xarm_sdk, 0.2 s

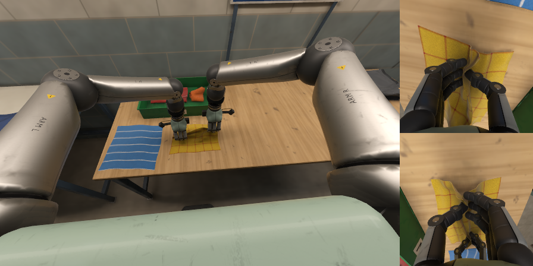R 556 -114 74, -7 -1 -100, -100 -1 7, 0, tips 0 -5 143, 23 4 144, 0 11 147, -23 3 144. L 552 62 28, -5 1 -100, 100 8 -5, 1, tips 0 6 142, 23 -8 144, 0 -12 146, -23 -9 145. Base. Head -5 55. Camera 129 -7 656, 57 -5 -82, -9 -100 0
right.set_servo_cartesian([556.0, -114.0, 73.7, 176.2, -0.3, -89.1])
right.set_gripper_position(0)
right.move_thumb(0.0, -5.5, 143.0)
right.move_index(23.0, 3.8, 144.4)
right.move_middle(0.0, 11.3, 147.3)
right.move_ring(-23.0, 2.9, 144.4)
left.set_servo_cartesian([551.8, 62.4, 28.1, -177.1, -0.7, 94.5])
left.set_gripper_position(4)
left.move_thumb(0.0, 6.0, 142.3)
left.move_index(23.0, -7.9, 144.5)
left.move_middle(0.0, -12.4, 146.1)
left.move_ring(-23.0, -9.2, 144.6)
base.move(0.0, 0.0, 0.0)
head.move(-5.1, 55.1)

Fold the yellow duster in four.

right.set_servo_cartesian([556.1, -114.1, 76.9, 176.2, -0.3, -89.1])
right.move_thumb(0.0, -0.1, 140.7)
right.move_index(23.0, 3.5, 144.3)
right.move_middle(0.0, 3.2, 144.1)
right.move_ring(-23.0, 2.8, 144.5)
left.set_servo_cartesian([555.2, 63.9, 50.3, -177.1, -0.7, 94.5])
left.set_gripper_position(0)
left.move_thumb(0.0, 1.2, 140.3)
left.move_index(23.0, -7.8, 145.0)
left.move_middle(0.0, -6.4, 144.2)
left.move_ring(-23.0, -8.4, 144.2)
base.move(0.1, 0.1, 0.0)
